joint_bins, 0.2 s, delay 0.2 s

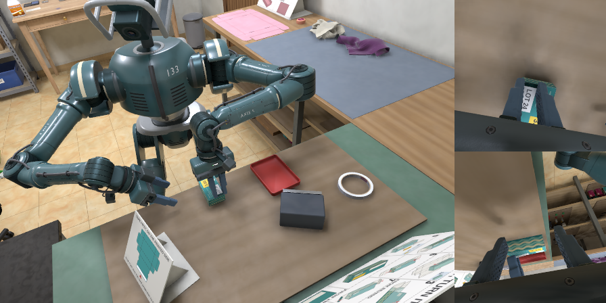R joints 67 38 -66 106 102 -72 -41, 410 -18 52, -15 65 -75, -98 -22 0, 66. L joints 98 37 -95 112 86 -87 -92, 442 125 50, 18 4 -98, 22 -98 0, 18. Torso joints 256. Base. Camera 1005 97 693, -74 9 -66, 20 98 -9

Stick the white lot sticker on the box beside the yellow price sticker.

128 128 128 128 128 128 128 153 128 128 128 128 128 128 128 60 128 128 128 128
